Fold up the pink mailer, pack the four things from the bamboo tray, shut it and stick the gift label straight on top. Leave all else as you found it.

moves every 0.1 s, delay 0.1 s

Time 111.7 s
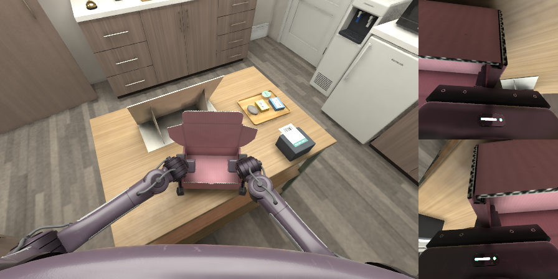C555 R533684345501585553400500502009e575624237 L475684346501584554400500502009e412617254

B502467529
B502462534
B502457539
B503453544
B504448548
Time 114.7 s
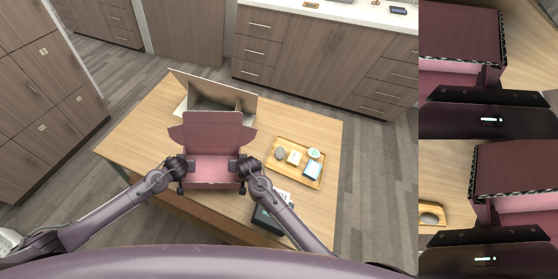C555 R533684345501585553400500502009e574624237 L474684346501584554400500502009e412617253

hold
R501505499500500500507 L501505499500500500507
R500511499 L500511499
R500513499 L500513499
R500512499 L500512499
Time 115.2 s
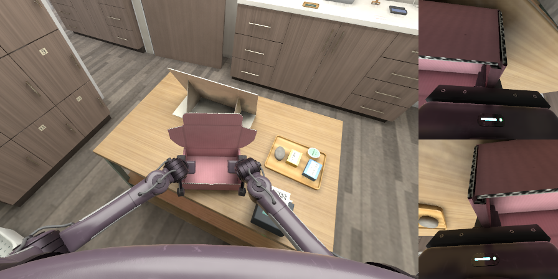C555 R533688345501585553400500502009e573624237 L474687346501584554400500502009e412617253

R500511499 L500508499
R500512499 L500507499
R500515499
R500519499
hold
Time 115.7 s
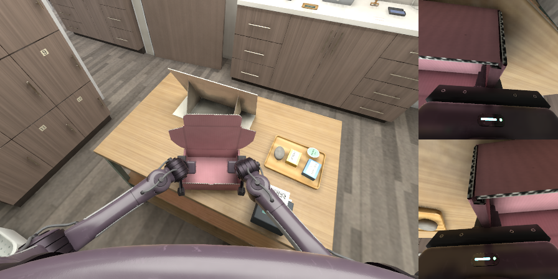C555 R533690348501585552400500502009e572625240 L474689348501585553400500502009e414618256

hold
R500519499
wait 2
R501510499502500500527 L500506499502500500490
R501502499
R501494499
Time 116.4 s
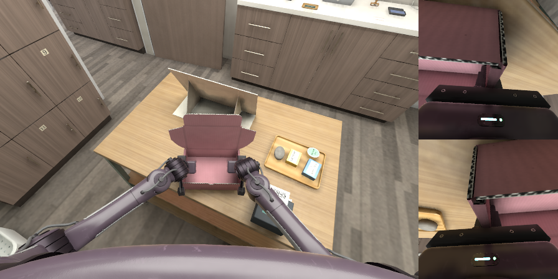C555 R533689347501586552400500502009e572625240 L474689348501585553400500502009e414618255

R501489500
R500489500
hold
hold
hold
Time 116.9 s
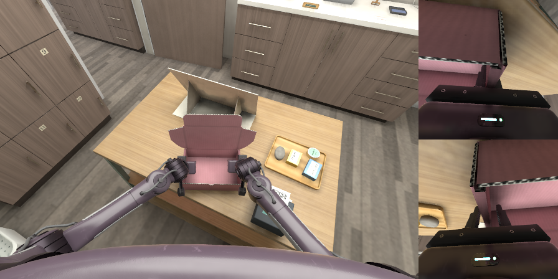C555 R533686346501585553400500502036e573624238 L474689347501585553400500502009e414618254

hold
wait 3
R501500501
hold
R500499501
hold
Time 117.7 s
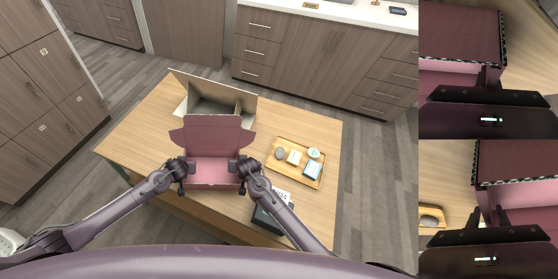C555 R533686346501585553400500502036e573624238 L474689347501585553400500502009e414618254

R500500500
R500497499
R500479496
R500461493500498499504
R498454493501494495500
R494453496502489490512
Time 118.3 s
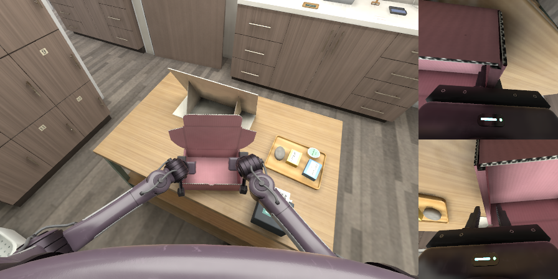C555 R533677345501584554400501501036e575624236 L474689347501585553400500502009e414618254

R491454499503482484500
R489457501504477479508
R487461502505475478500
R487464503505474478508
R487465502504474477500
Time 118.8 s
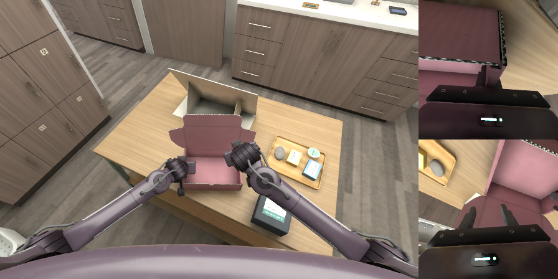C555 R528653344507579561411532468057e590616251 L474689347501585553400500502009e413618254

R487465502504475477508
R486464503505475478500
R485464503505474478508
R485466504504475478500
R486470507504476479505
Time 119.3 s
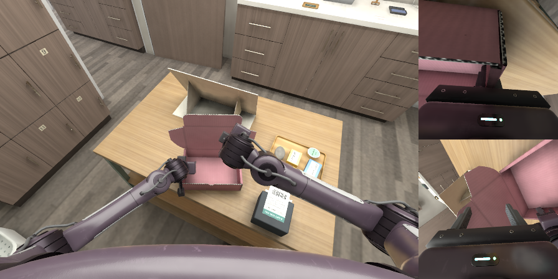C555 R520633346507570571457566439081e596606266 L474689347501585553400500502009e413618254

R488483514504480483500
R492497520503486488500
R496506520502492494500
R499509515
R501506508500500500500
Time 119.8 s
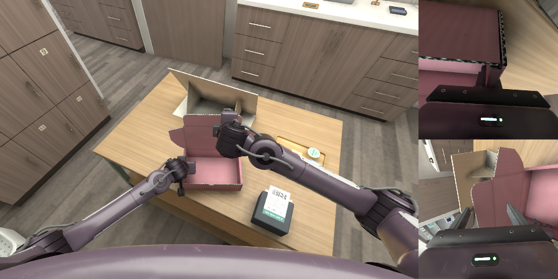C555 R515626354502564577498577436086e594603272 L474689346501585553400500502009e414618254

hold
hold
hold
hold
R500502499500500500460
R500504497500500500460
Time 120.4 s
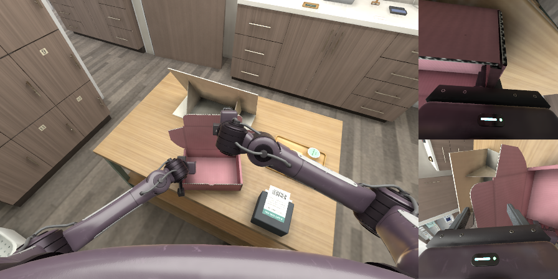C555 R515628356502564577498577436086e594603273 L474689346501585553400500502009e413618254

R500504496500500500460
R500504495
R499505495
R500506495500500500460
R500507496499500500460
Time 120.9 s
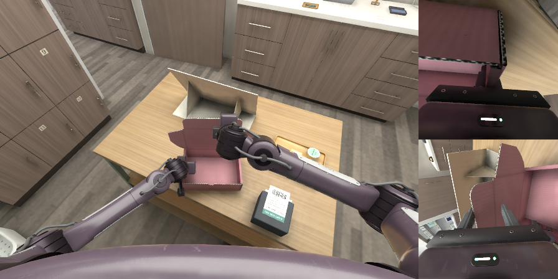C555 R515629354502563577498577437052e595601274 L474689347501585553400500502009e413618254

R500508499498500499460
R500504501499500500460
R499501500501500500460
R498503501505499500467
R497503505510499500500
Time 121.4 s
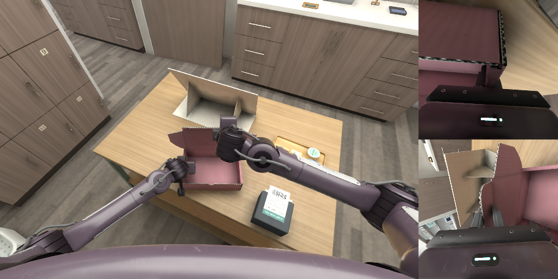C555 R515631354502563577499577437012e596600274 L474689347501585553400500501009e414618254

R500500509513501500500
R502502511514501500500
R502503512515501500500e482454536
R501505514516501500500e467463535
R501506516517501500500e455469533
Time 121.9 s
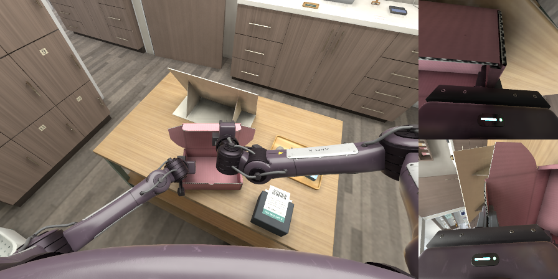C555 R515633358501543590499590457002e595576293 L474689347501585553400501501009e413618254

R500507516516502499500
R500507514514502499500
R499508512513501499500e465521504
R500510512514501500500e473547493
R501512513516502500500e474554486
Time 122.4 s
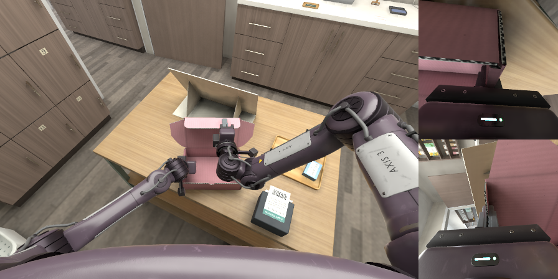C555 R515637367501514599500599486002e572568304 L474689347501585553400500501009e414618254

R501514513517502500500e477552481
R501515512517502500500e477548478
R501515509514502500500e480543476
R500514507511501500500e483538474
R500508500502501500500e494514490
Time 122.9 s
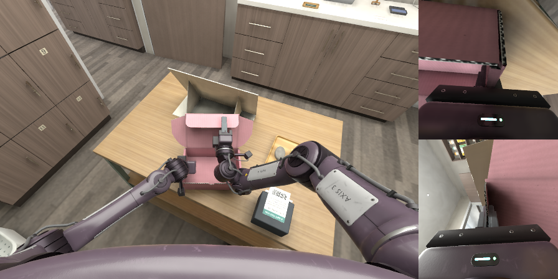C555 R516642375501481598500598519002e558594295 L474689347501585553400500501009e414618254

R500500490490501500500e511480514
R500494483483501500500e521462525
R500491478481501501500e523461521
R501490475480501500500e530469512
R500490476480502500500e540478503
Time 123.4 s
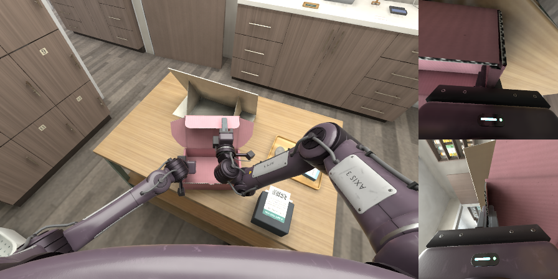C555 R516638369501502600500600498002e564584300 L474689347501585553400500501009e414618254

R500492480481501501540
R499493485485501501540
R500495490490501500540
R499497495496500500540
R500498498500500501540
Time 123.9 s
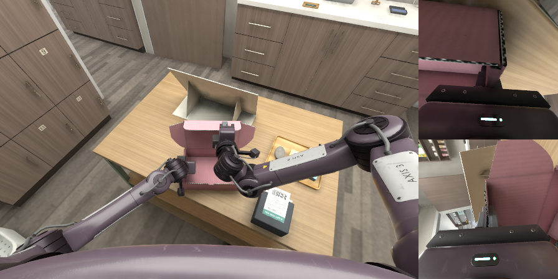C555 R515635361502530595500595470005e583576298 L474689347502585553400501502009e413617254

R499499499501500501533
hold
hold
hold
hold
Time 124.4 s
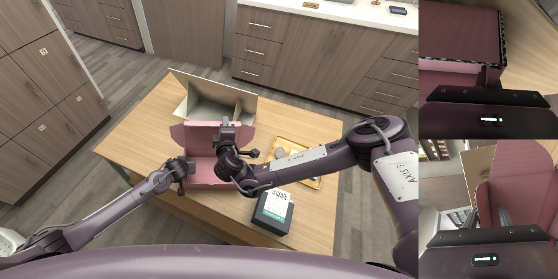C555 R515634361502529596499596471045e583577298 L474689347501585553400500502009e413617254

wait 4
R500499498
hold
hold
hold
Re502507496
Re505518490
R500500499e507526485
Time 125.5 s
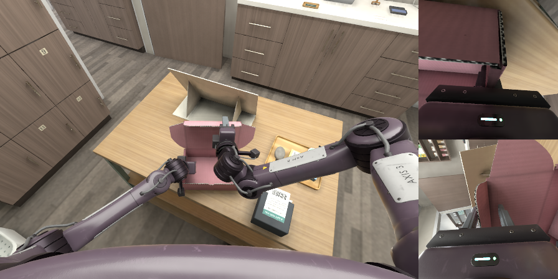C555 R515634361502529596499596471045e584578298 L474689346501585553400501502009e414618254

Re507529482
Re506529480
Re505529478
Re503529477
Re502528475
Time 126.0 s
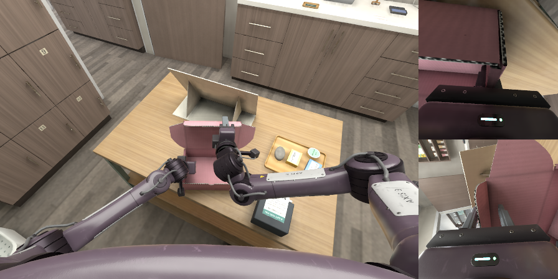C555 R515634361502529596499596471045e587592288 L474689347501585553400501502009e413618254

Re500527474
Re497525474
Re495525473
R499499499500500500500e493524472
R500499499e491523472
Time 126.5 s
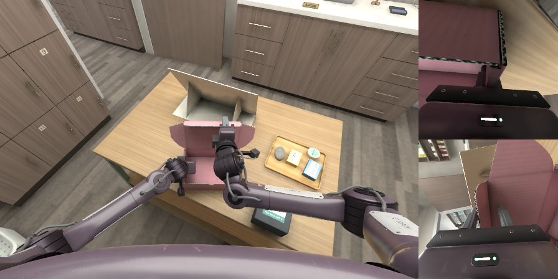C555 R515634361502529596499596471045e586607274 L474689347501585553400500502009e414617254

Re488521471
Re486520470
Re483519470
R500499495500500500515e483517470
R500493475e493511472
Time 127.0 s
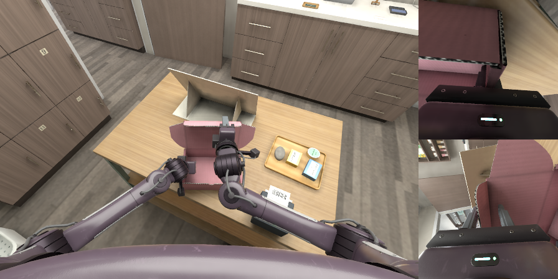C555 R515634361502530595499595470045e579619257 L474689347501585553400501502009e414618254

R502487454500501501525
R516491450495504505500
R531500457489508510500 L500506498502500501521
R545511473483511515500
R552518487481512518500 L500504497502500500528
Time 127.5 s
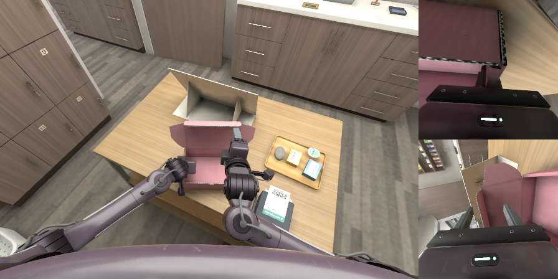C555 R524632340505541591486591460070e582622242 L474689347501585553400500502009e414618255

R546517494483511516500 L500495496
R537514495486509513500 L499484494
R531511495487508512500 L499474494
R532511494488511513500 L498469493501500500507
R538513495488515514500e454516458 L498466493500499499500
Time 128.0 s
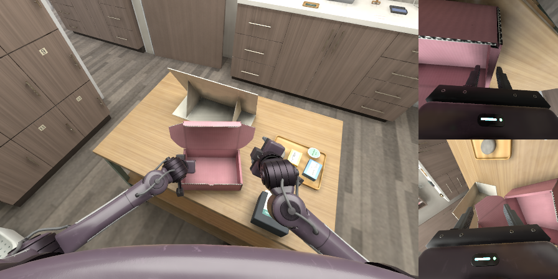C555 R546640336506568574454567442070e595616228 L474681344501584554400500502043e411617252

R543515497487519515500e433521471 L495466494500497497514
R545516499488525516500e438517495 L487469496499491492500
R543516501490531516503e458512514 L477475497498485486514
R541513504491533515500e482508525 L472483497498482482500e524513460
R538511504492534514500e498505530 L470489498498481481513
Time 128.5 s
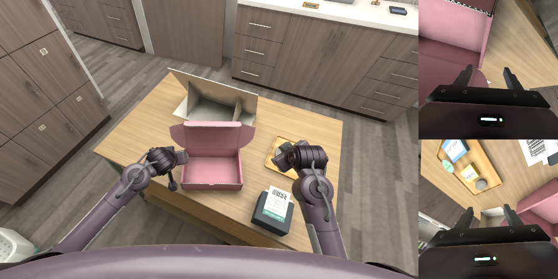C555 R570649336512584552414535462070e567624218 L467665342506585553402516485072e413619240

R537510504493535513500e505502532 L470491499498481482500
R536511504494535513504 L469492499498480482512
R536511505493535512500 L468491500498480481500
R536513504493535512500 L468491500498480481513
R540517504494533512500 L469491500497480482500
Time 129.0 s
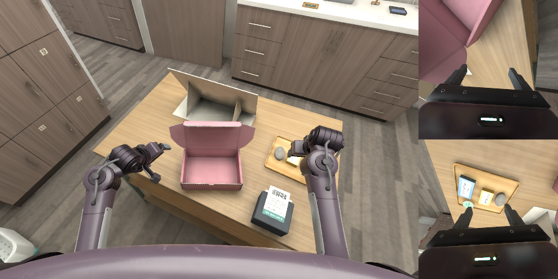C555 R590656339517594530403510523074e566626234 L449660342517583554427547451104e437625226

R543523503494529511500 L471492499497482483500
R543530502496519507500 L482495499499489489500
R539534500499508503500
R523522498
hold
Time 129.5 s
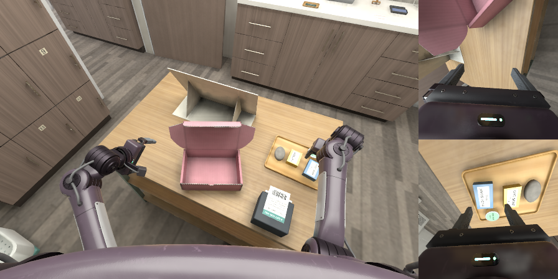C555 R611671339511598517418499557074e564624250 L440658341522580556450558436110e454626233

hold
R499499499
hold
hold
R500499500
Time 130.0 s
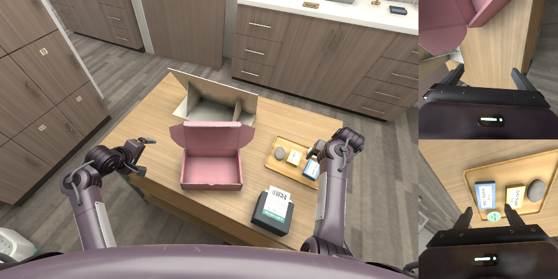C555 R612672340511598517418500557074e564624251 L440657342522580556450558436110e454626234

R500499500 L499499500
hold
R500499499
hold
hold
R500514499
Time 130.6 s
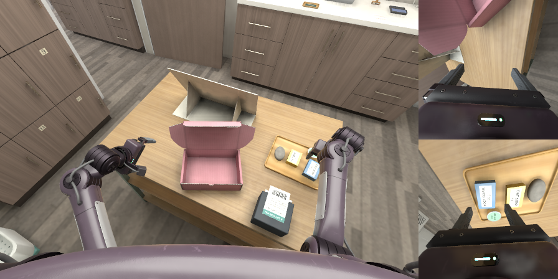C555 R612672340512598518417500556074e564624251 L440657342522580556449558436110e454626234

R501528499
R500528500
R500521500
R500516499
R500513499
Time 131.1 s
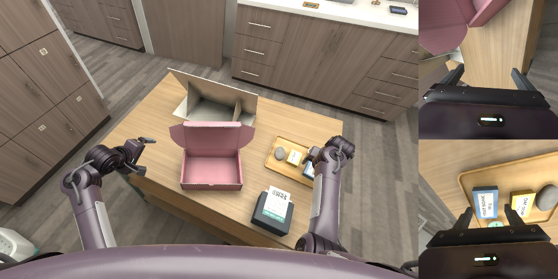C555 R613684340511598517417500556074e562623253 L440657342522580556449558436110e454626234

R500507499
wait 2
R499499499500500500460
R499499499500500500460
R500499499500500500460
R500499499
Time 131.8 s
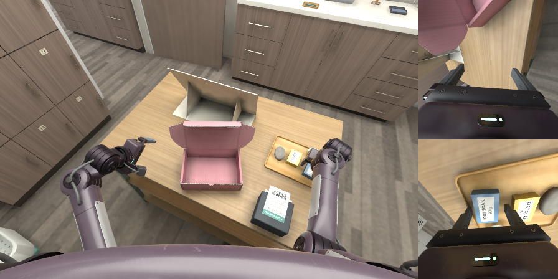C555 R613687340511598517417500556074e561623253 L440657342522580556449558436110e454626234

R500499499500500500460
R499499499500500500490
R499498499500500500490
R499492499500500500490
R500484499
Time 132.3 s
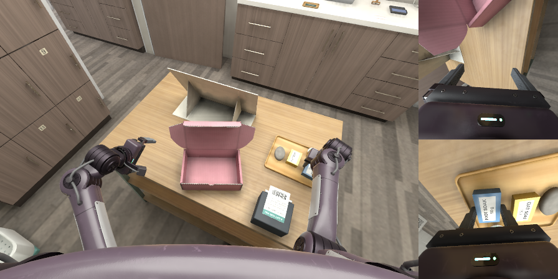C555 R613686340512598517417500556054e561623253 L440657342522580556449558436110e454626234

R500477499
R499474499
R500482499
R500493499
hold
